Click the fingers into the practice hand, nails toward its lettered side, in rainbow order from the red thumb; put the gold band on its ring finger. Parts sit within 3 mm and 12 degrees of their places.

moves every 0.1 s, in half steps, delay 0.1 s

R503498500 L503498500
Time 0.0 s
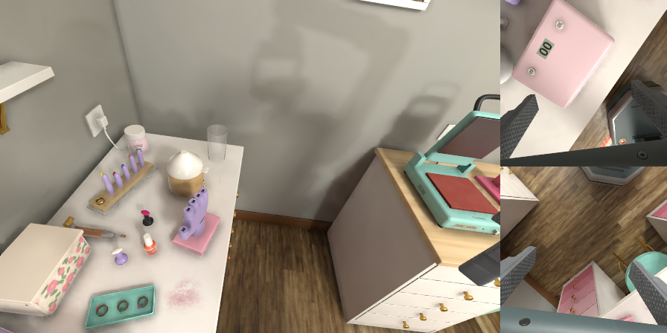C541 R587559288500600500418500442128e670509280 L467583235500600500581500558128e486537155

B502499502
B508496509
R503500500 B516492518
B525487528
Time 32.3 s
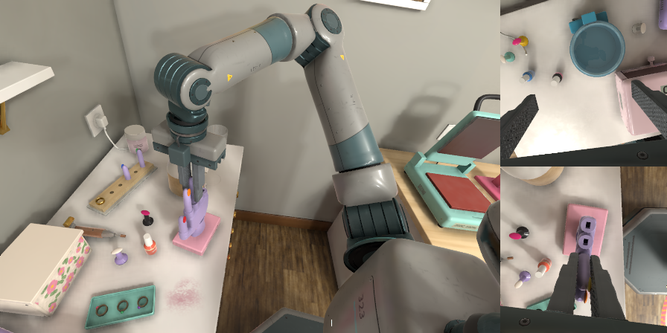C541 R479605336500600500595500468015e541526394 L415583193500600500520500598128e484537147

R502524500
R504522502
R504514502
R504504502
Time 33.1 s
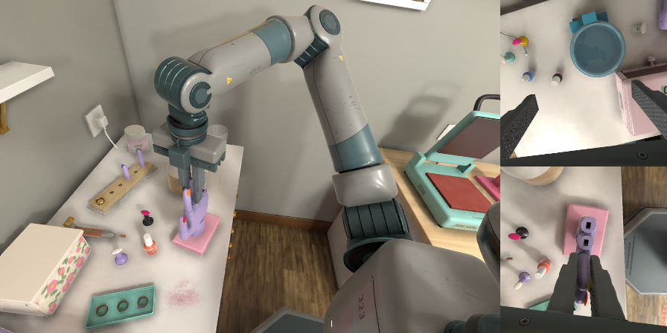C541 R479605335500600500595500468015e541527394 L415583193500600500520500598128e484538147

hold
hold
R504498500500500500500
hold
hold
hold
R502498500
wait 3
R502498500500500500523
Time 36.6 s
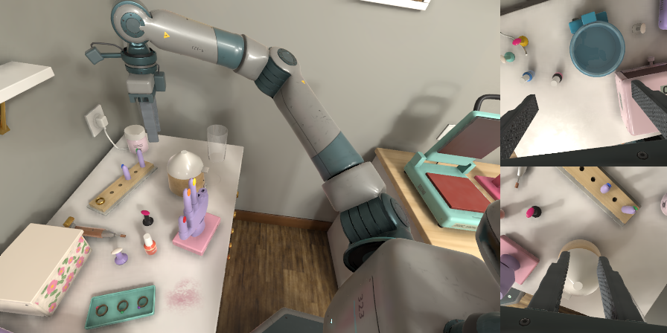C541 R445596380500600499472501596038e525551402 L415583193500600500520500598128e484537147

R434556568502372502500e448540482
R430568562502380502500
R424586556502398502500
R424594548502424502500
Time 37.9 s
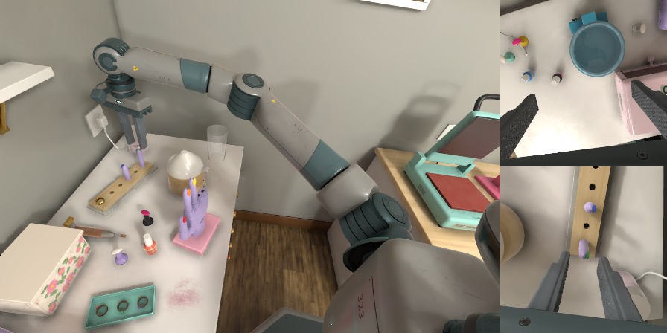C541 R423619396500600500407500536038e508566395 L415583193500600500520500598128e484537147

R502578496498500500500
R502594498
R502588500
R502570500
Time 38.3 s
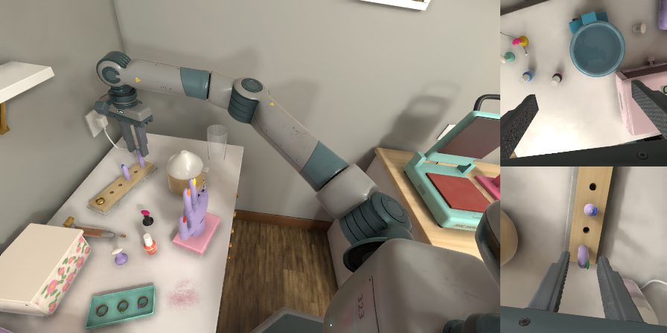C541 R423629396500600500407500536038e508571397 L415583193500600500520500598128e484537147

R502544498
hold
hold
hold
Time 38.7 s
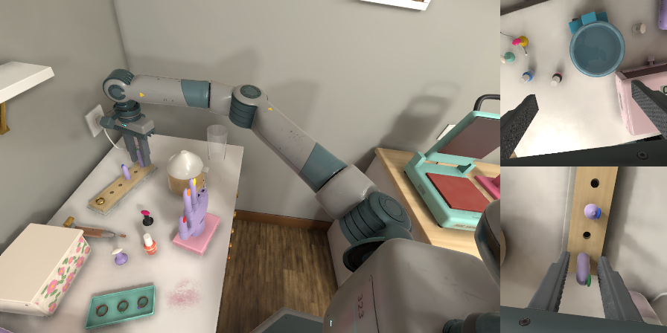C541 R423638396500600500407500536038e508576398 L415583193500600500520500598128e484537147

hold
R502498500500500500462
hold
hold
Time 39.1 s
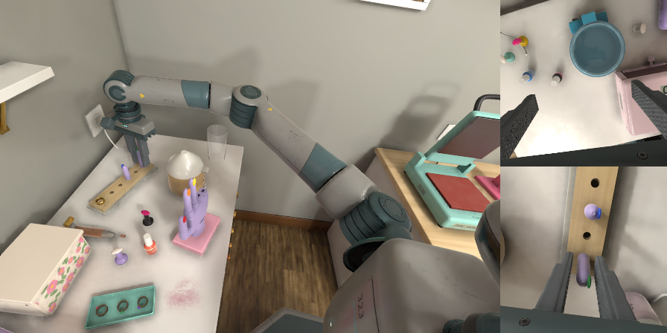C541 R423638396500600500407500536017e508576398 L415583193500600500520500598128e484537147

hold
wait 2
R502480498
R502460498
R506428498
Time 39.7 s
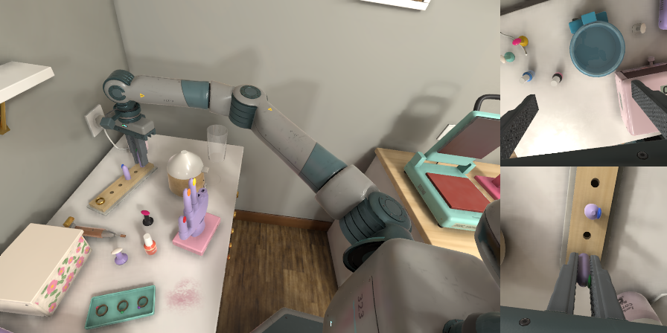C541 R423637396500600500407500536015e508576398 L415583193500600500520500598128e484537147

R512400496
R520370490e504434482
R530350482502506500500
R546350466502536500500
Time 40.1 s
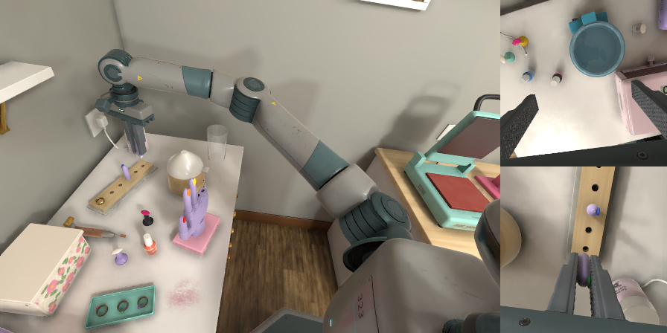C541 R424623395500600499407500536015e509570397 L415583193500600500520500598128e484537147

R558364452502572498500
R566390442500602498500e546416496
R568412438498620500500e548418498
R568428434498626500500e552424500
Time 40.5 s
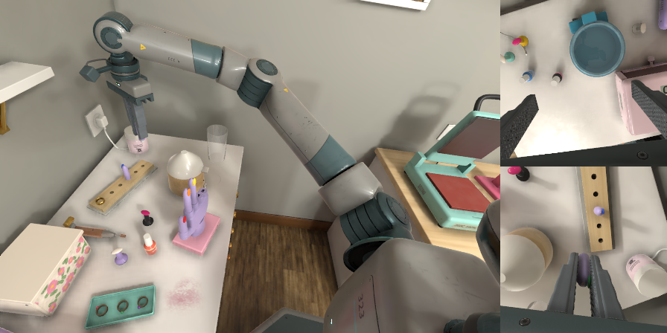C541 R432602388500600501425499566015e514557397 L415583193500600500520500598128e484537147

R570436434498630500500e548438502
R570440432498630500500e544446500
R570440432498632500500e542446496
R570438430498634500500e542446492
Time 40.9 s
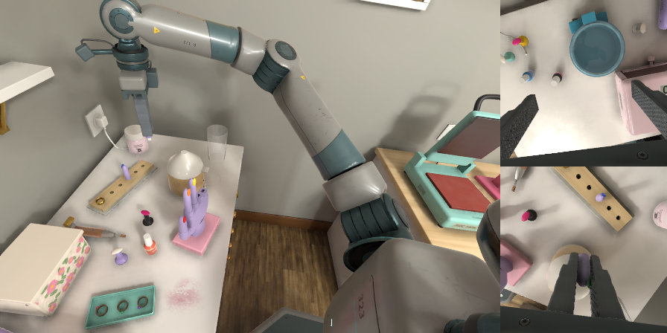C541 R443593378499600501483499599015e523546397 L415583193500600500520500598128e484537147

R572438428498636500500e542442488
R574442428498636498500e544442484
R578450426498636498500e546440482
R580456424500636498500
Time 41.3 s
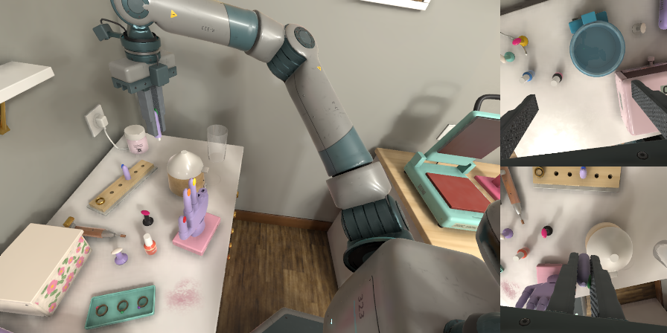C541 R453584368499600500552500585015e531537397 L415583193500600500520500598128e484537147

R582466422500636500500
R584474420500636500500
R588484418498636500500e558440476
R592492414498636500500e562436470
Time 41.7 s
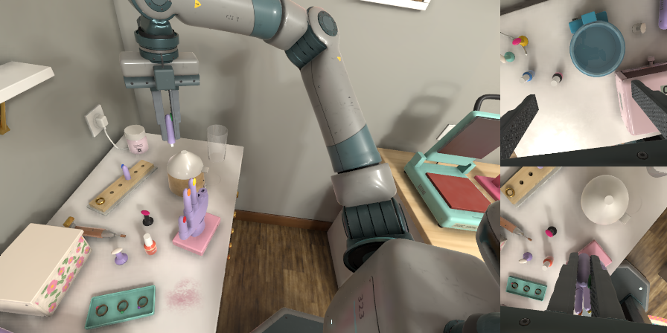C541 R465578356499600501595500530015e539528394 L415583193500600500520500598128e484537147

R588498418498616498500e554448474
R580500428498582498500e536472488
R558500448498546498500e516492498
R534500470e504502504
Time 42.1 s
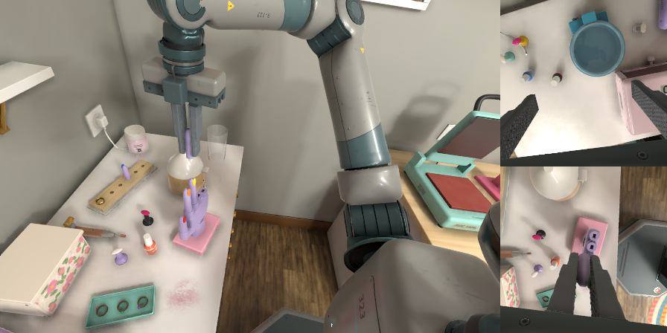C541 R478578343500600501596501473015e549519390 L415583193500600500520500598128e484537147

Re496504504
hold
hold
hold
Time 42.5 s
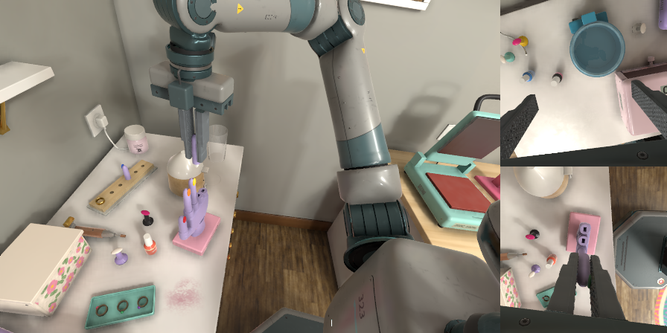C541 R481578341500600500595500467015e549519391 L415583193500600500520500598128e484537147

R502502500
R502524500
R502552500
R502588502
R502610502
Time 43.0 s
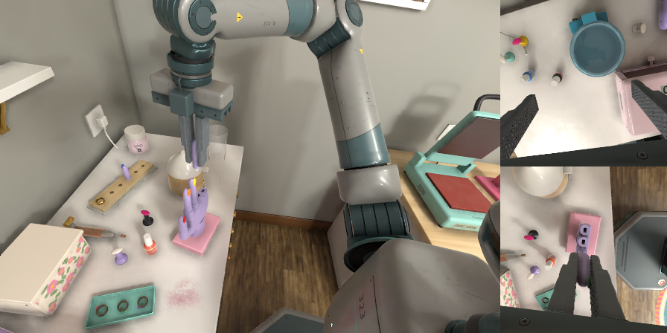C541 R481583341500600500595500468015e549520392 L415583193500600500520500598128e484537147

R504608502
R504592500
R504568500
R502550500500500502500
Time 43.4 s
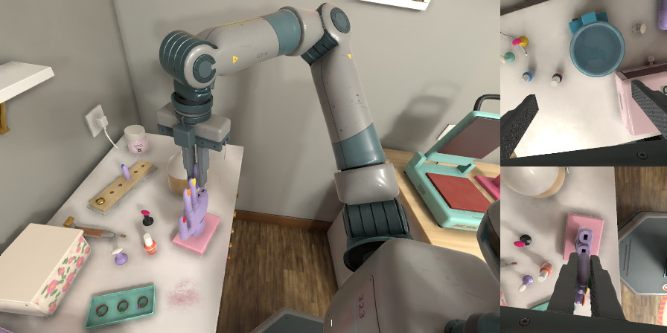C541 R481599341501600500595500467015e546526396 L415583193500600500520500598128e484537147

R502540500
R502534500e492508502
R502532500e492506500
R502530500
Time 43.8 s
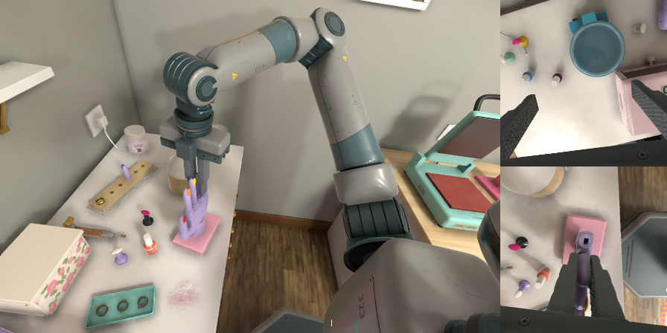C541 R481605341500600500595500467015e545528397 L415583193500600500520500598128e484537147

R502524500
hold
R502514500
R502504500
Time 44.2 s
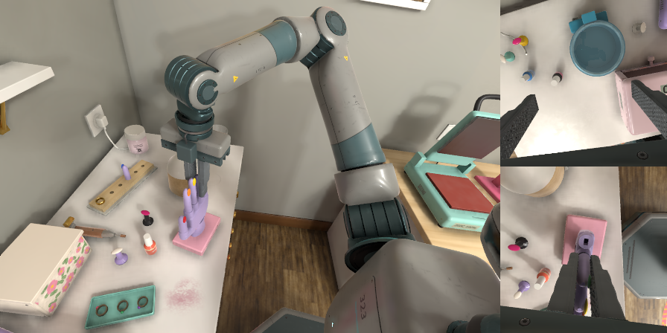C541 R481606341499600501595501467015e544528397 L415583193500600500520500598128e484537147

R502498500
R502492500
hold
hold
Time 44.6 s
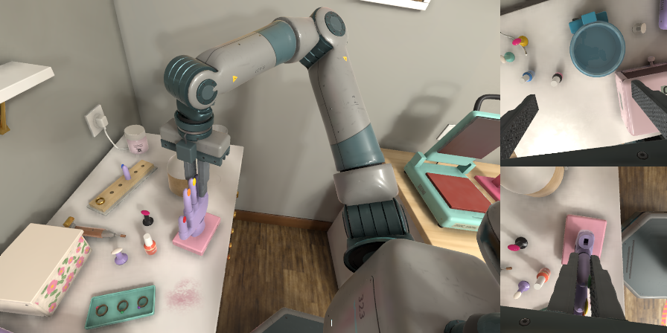C541 R481606341500600500594500467015e545528397 L415583193500600500520500598128e483538147

hold
hold
R502492500500500500523
R502490500
R502474500
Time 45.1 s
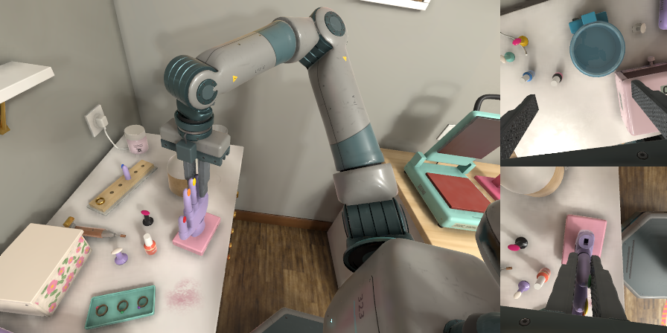C541 R481605341499600500595501467033e545528397 L415583193500600500520500598128e484537147

R504454500
R502416500
R498388504500494500500
R476390518500470500500
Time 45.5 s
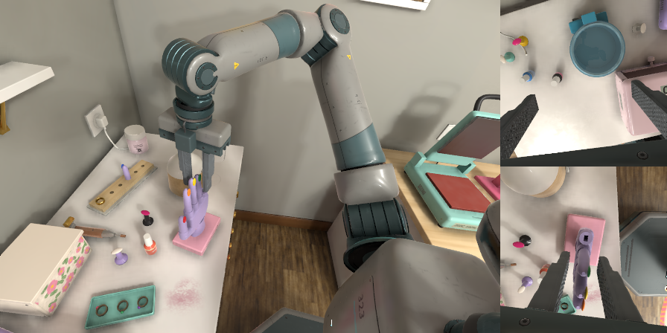C541 R481598341500600500595501467038e546526396 L415583193500600500520500598128e484537147

R452416534500440500500
R430462550500406498500e448530504
R418502558500382498500e434550512
R414528560500366500500e430562518
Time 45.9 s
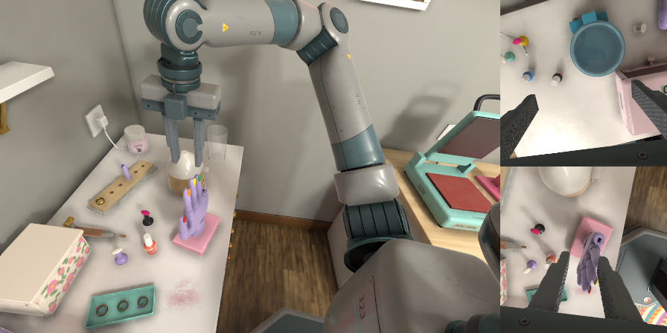C541 R474585346500600500600500498038e544526395 L415583193500600500520500598128e484537147

R414540560500360500500e430570518
R416544560502358502500e432568516
R418544558502360502500e434566510
R418544558502360502500e438564506
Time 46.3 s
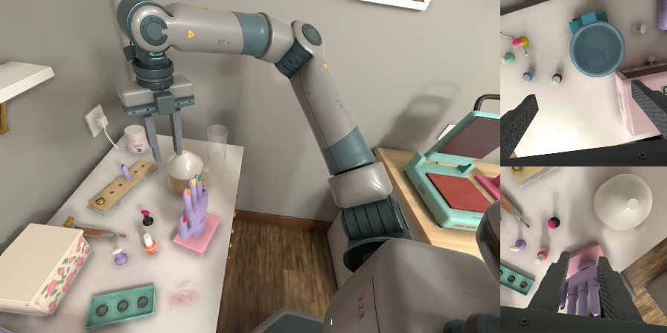C541 R460591355501600500575500566038e534535397 L415583193500600500520500598128e484537147

R418544556500362502500e440562502
R420544556500362502500e440556496
R422542554500366502500
R424544552500366502500
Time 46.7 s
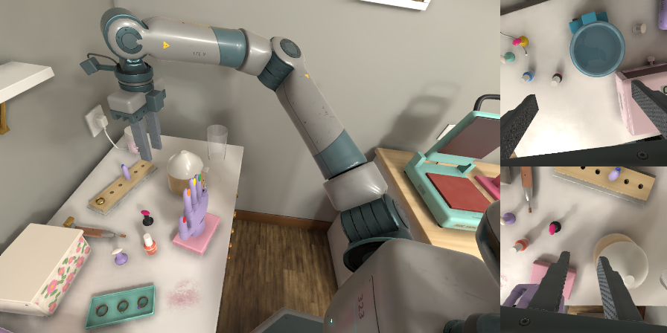C541 R447598363500600500512500599038e525544398 L415583193500600500520500598128e484537147

R424546550502368502500
R424550548502368502500
R426552546502368502500
R424560544500374502500
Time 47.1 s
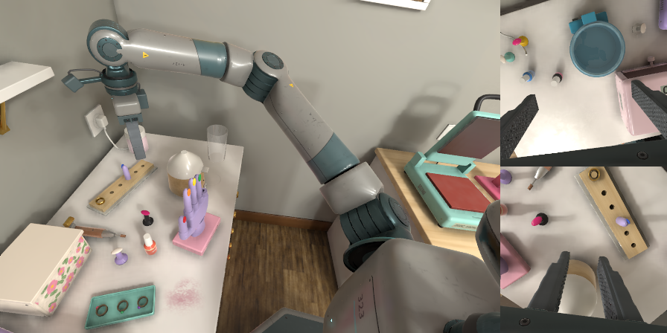C541 R435605371500600500445500584038e516552396 L415583193500600500520500598128e484537147

R418574544500392502500
R416584542500418502500e432554460
R426582534502450502500
R444566524502474502500
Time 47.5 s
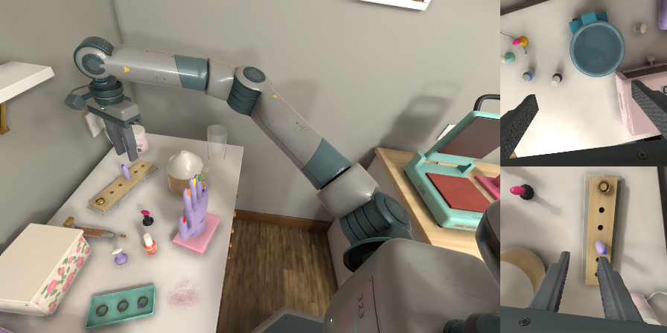C541 R423616378500600499409501542038e507561392 L415583193500600500520500598128e484537147

R468540514
hold
hold
hold
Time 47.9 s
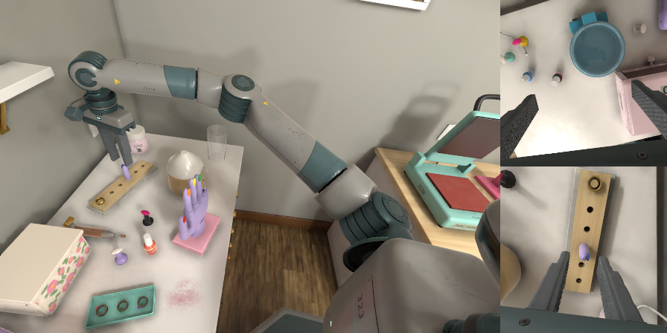C541 R417623380500600500406500535038e502565388 L415583193500600500520500598128e484537147

hold
R502518500
R502538500
R502562500
R502574500
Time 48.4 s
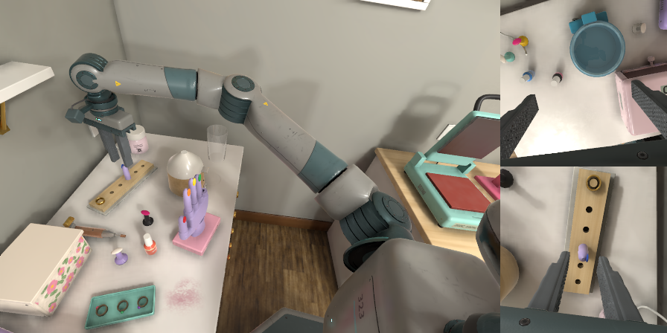C541 R417625380500600500406500535038e502566389 L415583193500600500520500598128e484537147

R502570500
R502556500500500500500
R502536500
hold
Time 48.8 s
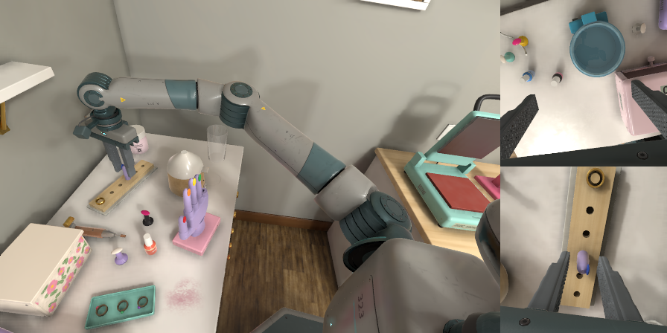C541 R417636380500600500406500535038e502572391 L415583193500600500520500598128e484537147

hold
hold
hold
R502498500500500500462
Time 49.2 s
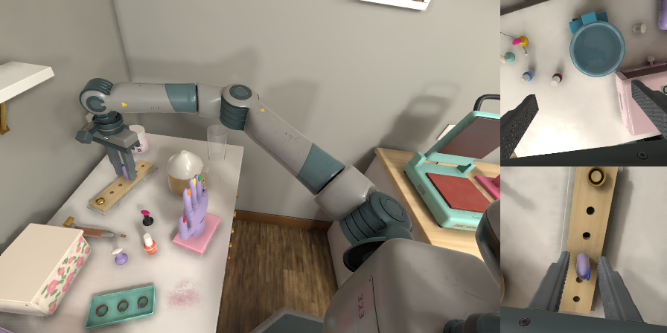C541 R417638380500600500406500535038e502573391 L415583193500600500520500598128e484537147

hold
hold
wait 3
R502482500
R504462498
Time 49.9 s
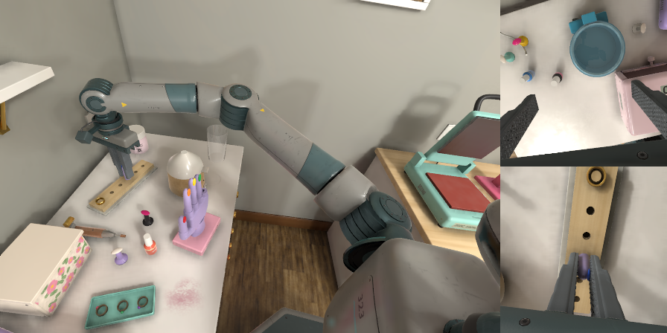C541 R417638380500600500406500535015e502573391 L415583193500600500520500598128e484537147

R512432496
R524404490
R540376484
R556358478500506498500
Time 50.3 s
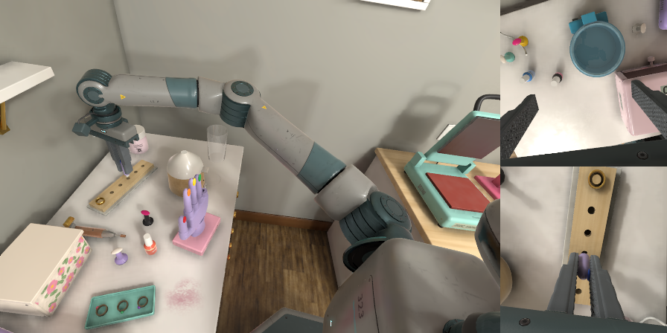C541 R418631380500600500406500535015e503569391 L415583193500600500520500598128e484537147

R566356472500536498500e538422502
R572368468500574498500e544418502
R574388464500608500500e548420504
R574406462500626500500e548428504
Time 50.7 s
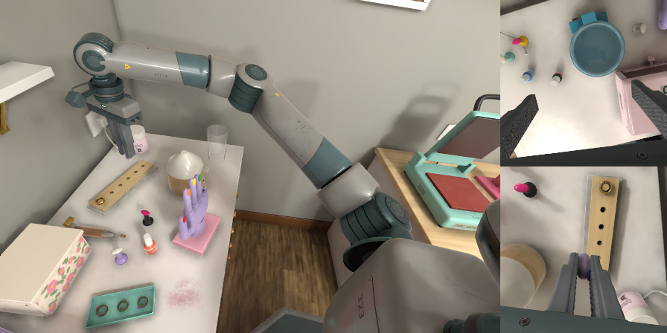C541 R426610376500600500412499548015e509558392 L415583193500600500520500598128e484537147

R574418462498636500500e548434504
R574424462498640500500
R574426460498640500500
R576426460500642498500
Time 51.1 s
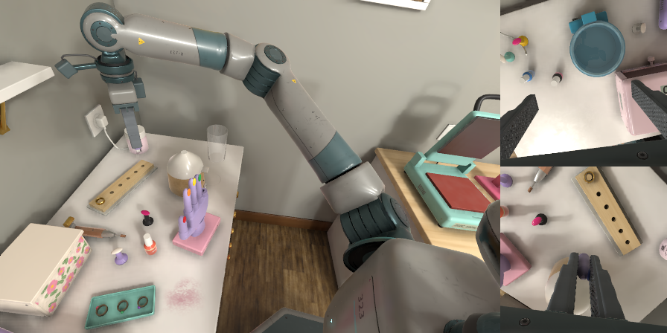C541 R437596370499600500463499593015e518547394 L415583193500600500520500598128e484537147

R578430458500642498500e552440494
R580434458500642498500e556438492
R584442456500642500500e562438494
R588450454500642500500e566442494
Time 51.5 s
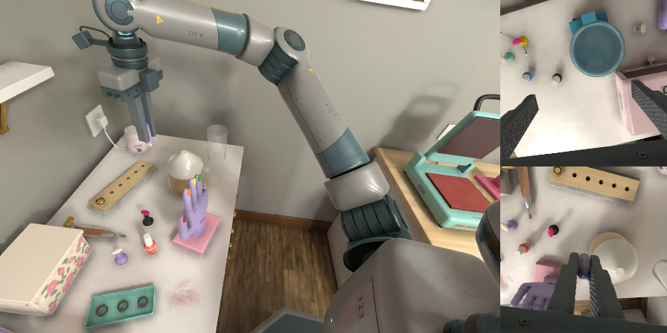C541 R449586364500600501536499593015e526537394 L415583193500600500520500598128e484537147

R592462452500642500500e568444494
R596472450498640500500e572446494
R600482450498640500500e576448494
R604490448498640500500e580448492
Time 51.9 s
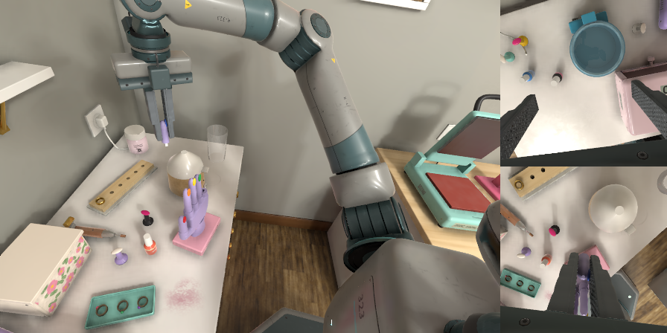C541 R462579357500600501590500544015e537528393 L415583193500600500520500598128e484537147

R604496450498626498500e574458494
R594500454498592498500e556480504
R574500464500556498500e534498510
R546500478
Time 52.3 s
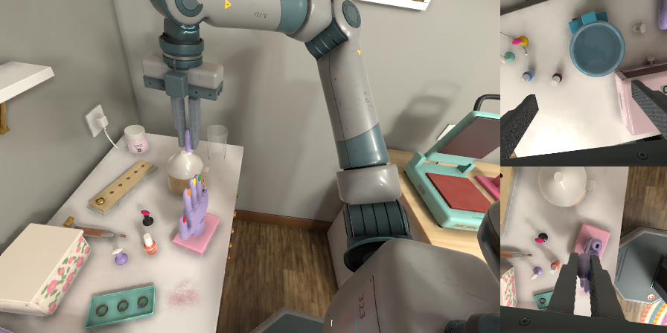C541 R477578349499600500598501478015e550521393 L415583193500600500520500598128e484537147

hold
hold
hold
hold
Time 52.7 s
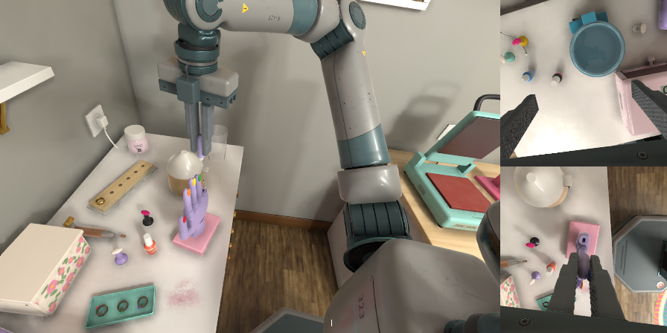C541 R483578346500600501595500467015e552522394 L415583193500600500520500598128e484537147

R502528500
R504560500498500502500
R504598500e480548536
R504620502e472564546
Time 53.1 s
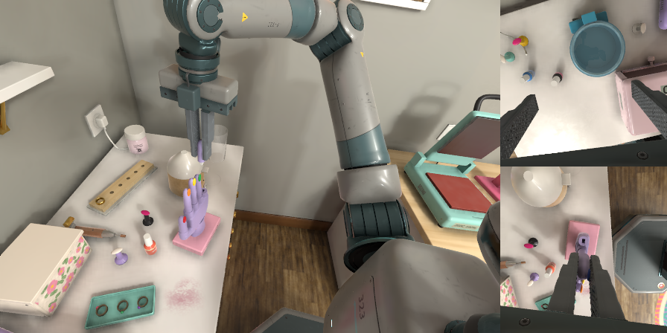C541 R483583346500600500594500467015e552523395 L415583193500600500520500598128e484537147

R502616500
R502600500
R502572498
R504552498
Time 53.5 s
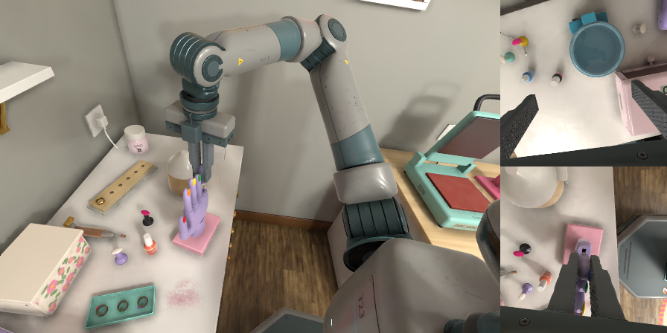C541 R483599347500600500594500467015e548531401 L415583193500600500520500598128e484537147

R502538500
R502534500
R502532500
R502532500
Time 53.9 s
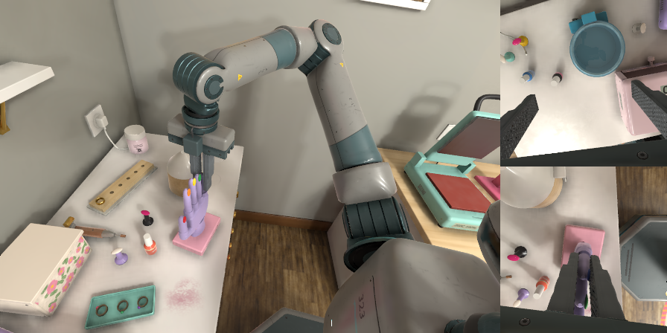C541 R483607347500600500594500467015e547534403 L415583193500600500520500598128e484537147

R502524500
hold
R502514500
R502506500
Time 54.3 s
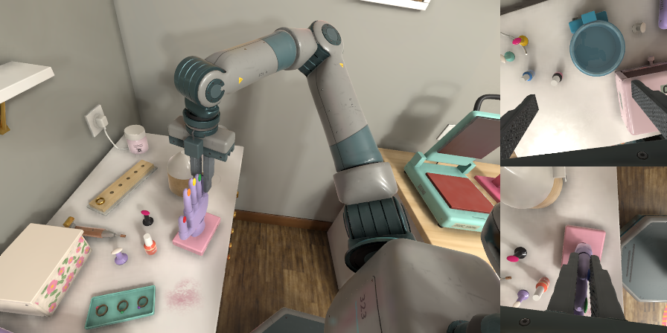C541 R483608347499600500594501467015e546535403 L415583193500600500520500598128e483537147

R502498500
R502494500
R502492498
hold
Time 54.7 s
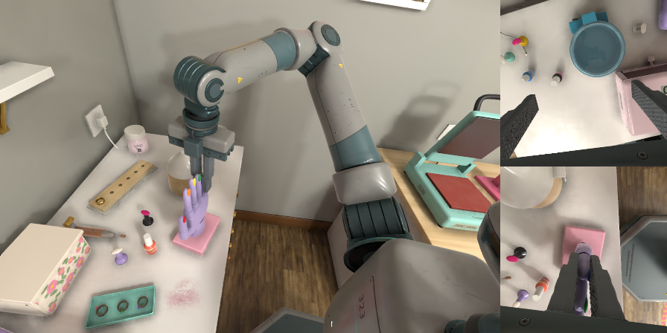C541 R483608347499600500594501467015e547535403 L415583193500600500520500598128e483538147

hold
hold
R502492498500500498523
R502490498
R502476500
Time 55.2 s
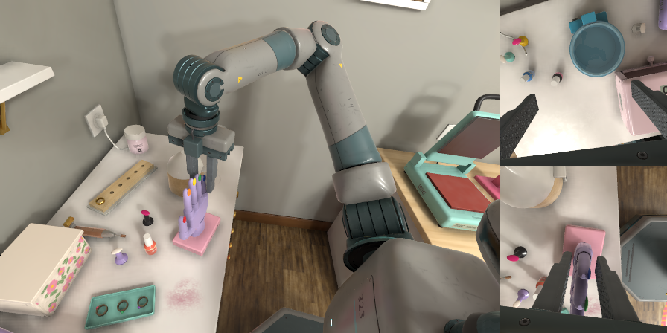C541 R483607346499600500595501467038e547535403 L415583193500600500520500598128e484537147

R502454500
R502414502
R498380500500494500500e514460474
R476370500500472500500e494460464
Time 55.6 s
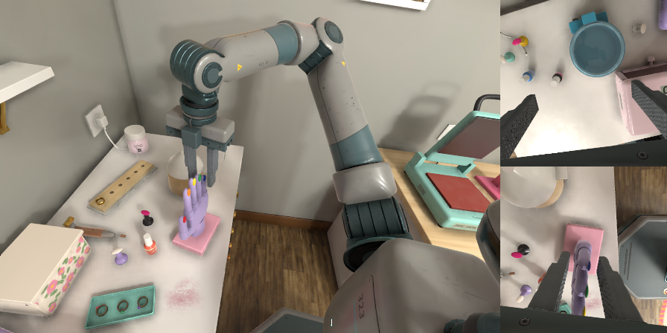C541 R483599347500600500595500467038e547533402 L415583193500600500520500598128e484537147

R448382500500444500500e464470460
R418424502500410500500e430496464
R396470503500382500500e406520472
R388512503500364500500e394542477
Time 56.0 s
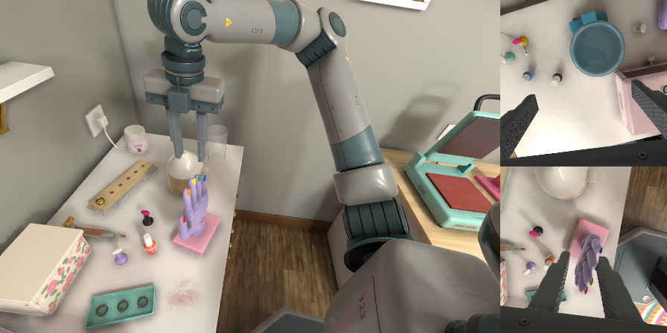C541 R475582346500600500600500497038e545528397 L415583193500600500520500598128e484537147

R386538503500354502500e392554481
R392556503500352502500e398562484
R394566503500350502500
R398572504500350502500
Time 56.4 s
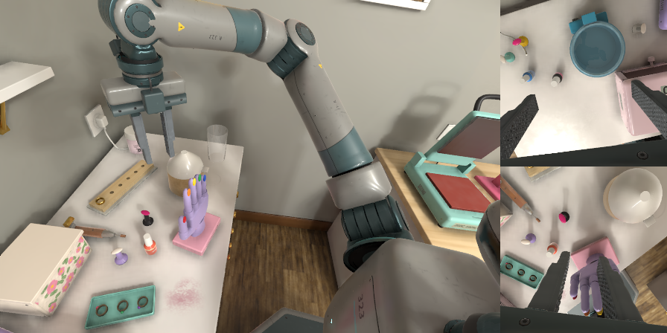C541 R458587347501600499575500566038e529534394 L415583193500600500520500598128e484537147

R398574504500350504500
R398574504502352506500
R398576506504352508500e422566474
R398578508508352510500e432562474
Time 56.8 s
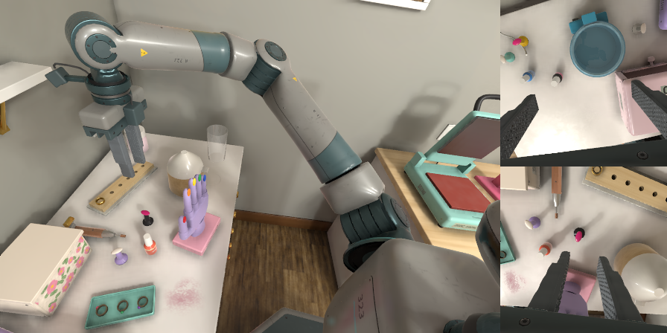C541 R442598347500600500506500600038e515545391 L415583193500600500520500598128e484537147

R398578510512352514500
R398580514516352516500
R398584520518356516500
R396594528518382514500
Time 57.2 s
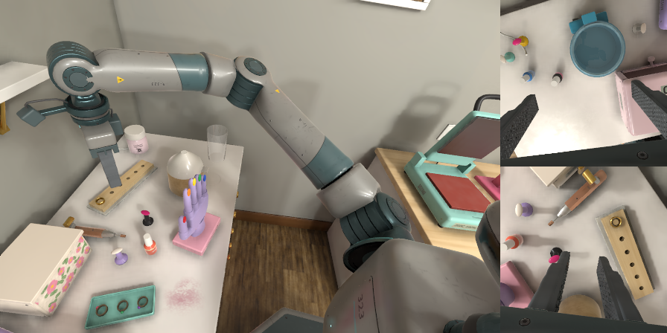C541 R426610349493600503434493575038e506554387 L415583193500600500520500598128e484537147

R394600531514414512500
R406594532510450508500
R426576528
R454550518
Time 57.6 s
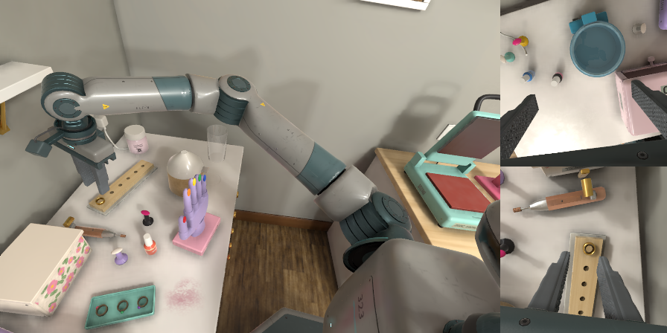C541 R410624353487599505408486537038e499565384 L415583193500600500520500598128e484537147

hold
hold
R500502502
hold
